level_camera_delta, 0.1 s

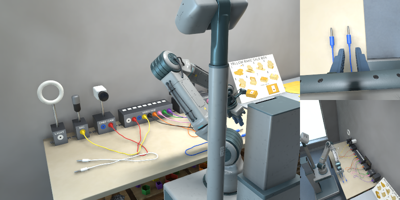R 415 606 1221, 43 87 22, 44 0 -90, 22. Base. Camera 703, -2 35 94, 100 6 0

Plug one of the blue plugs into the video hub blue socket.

R501503501500500500500 B500500500
